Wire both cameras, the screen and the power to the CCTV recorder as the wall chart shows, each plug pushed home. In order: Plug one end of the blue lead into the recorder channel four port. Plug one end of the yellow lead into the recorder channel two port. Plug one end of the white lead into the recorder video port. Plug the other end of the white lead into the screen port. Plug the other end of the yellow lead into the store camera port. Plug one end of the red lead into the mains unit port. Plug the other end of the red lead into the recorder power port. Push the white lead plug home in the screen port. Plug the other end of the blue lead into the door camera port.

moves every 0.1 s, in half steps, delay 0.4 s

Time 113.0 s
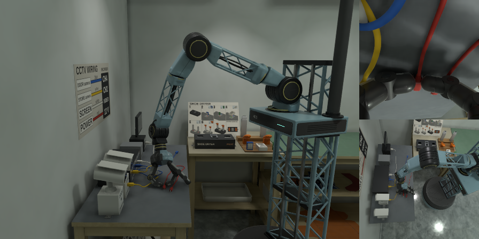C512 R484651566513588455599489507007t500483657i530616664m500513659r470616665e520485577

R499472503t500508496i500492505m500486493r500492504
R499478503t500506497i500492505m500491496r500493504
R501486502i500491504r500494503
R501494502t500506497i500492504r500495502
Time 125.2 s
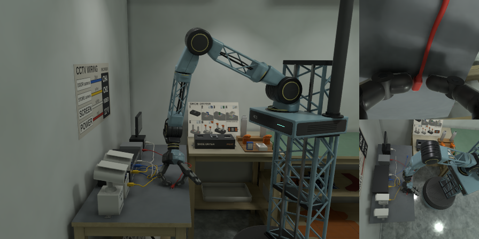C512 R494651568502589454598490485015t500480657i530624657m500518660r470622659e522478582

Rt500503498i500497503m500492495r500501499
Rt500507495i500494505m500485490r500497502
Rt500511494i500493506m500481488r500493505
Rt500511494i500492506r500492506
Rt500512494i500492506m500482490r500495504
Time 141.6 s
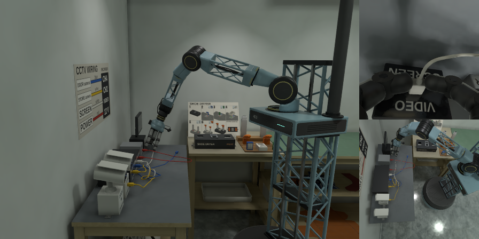C512 R449641712459590488520496402014t500480658i530595676m500517661r470595676e522497650

R508500497t500497500m500501500
R516496499t500496500m500503500
R526488499500504500500t500493501i500508496m500507500r500509496
R535480498500510500500i500517491m500506500r500519490
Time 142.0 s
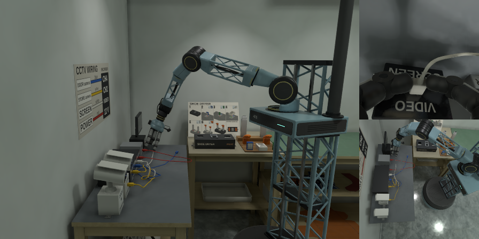C512 R449642712459590487521495402016t500480657i530595676m500518661r470595676e522498650

R540478492497520499500t500501500i500520488m500500499r500520489
R542484480497536499500t500503500i500519487r500516489
R546494471498550501500i500513490r500511491
R549500466498556501500i500510492r500508493
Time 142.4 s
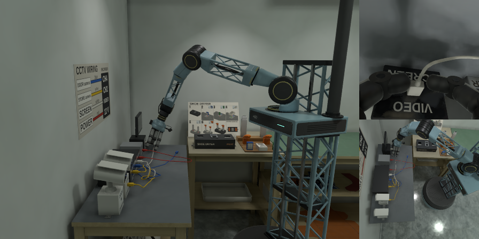C512 R451641711459590487521496402020t500477657i530595676m500520661r470595676e523495650

R552502466498560501500r500507494
R549502466497562499500
R550502463497562499500r500503498
R550502463498562501500i500501499
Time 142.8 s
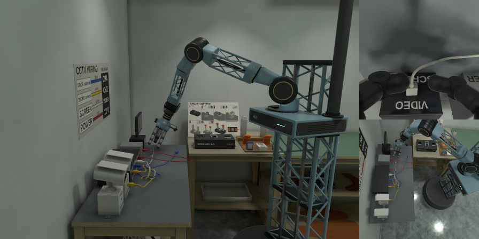C512 R459638709457590495501494400023t500475658i530616664m500522660r470616664e525485646

R548504464500562500500
R548504464500562500500
R547504465500562500500
R548502467501562502500
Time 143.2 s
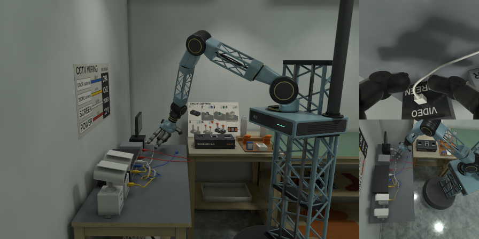C512 R471638702457589514453492412022t500476658i530624658m500521660r470624657e527476637

R545504467501562502500
R542504469502560499500
R535502473502560499500
R528502478501556502500
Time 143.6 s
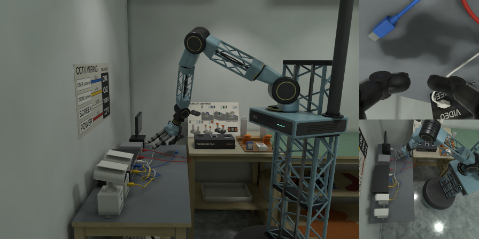C512 R480638696465589529423490437022t500476658i530624657m500521660r470625657e523475620

R519502482501548502500
R510500490502530499500
R505500497502514499500
R502500499502506499500
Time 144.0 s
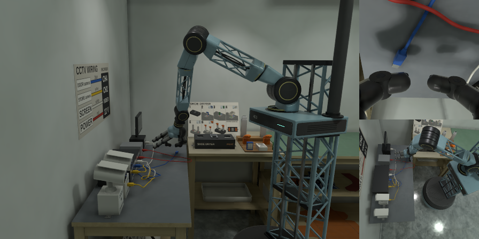C512 R491639689482589543402489482022t500476658i530624657m500521660r470625657e521476605

hold
hold
hold
R501504502
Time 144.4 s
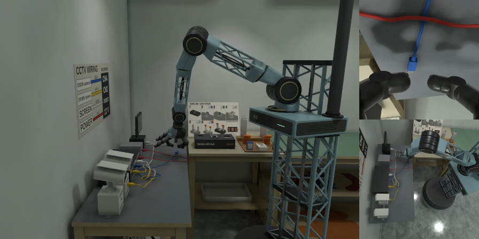C512 R494639686492588546401488506022t500476658i530624657m500521660r470625657e520477600

R501510504
R504524512
R504536517502502499500
R503542515
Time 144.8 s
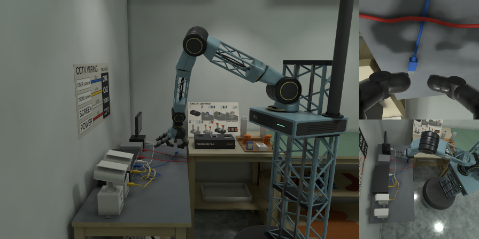C512 R494639686493588547401488507022t500476658i530624657m500521660r470625657e520477599

R502538511
R501530509
R502524506
R501514502
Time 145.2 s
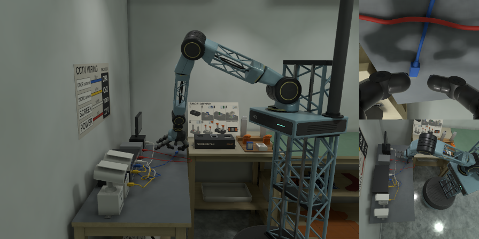C512 R495645689494588547401489508022t500476658i530624657m500521660r470625657e518482600

R503508501
R500506500t500503501m500497500
Rt500503501m500495500
hold
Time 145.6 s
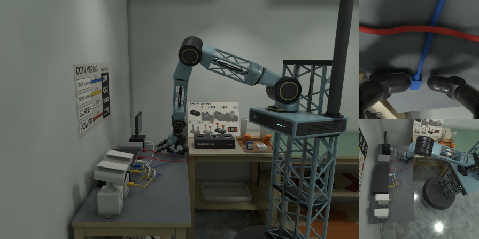C512 R495650690494588548401489508022t500476658i530624657m500521660r470625657e515489601

Rt500503501m500495500
Rm500495500
Rt500498501m500499500
Rt500502499i500497502m500493496r500498502
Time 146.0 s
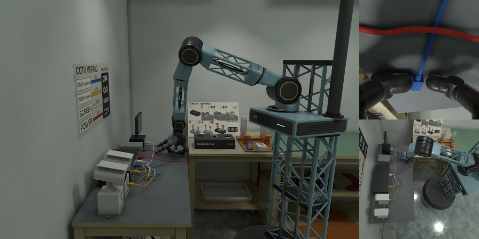C512 R496651690494588547401489508015t500479657i530624657m500518660r470625657e515489601

Rt500507496i500493506m500486491r500495505
Rt500511495i500493506m500481488r500492507
Ri500492506m500483490r500492507
Rt500512495i500492506m500483491r500492506
Ri500492506r500491506
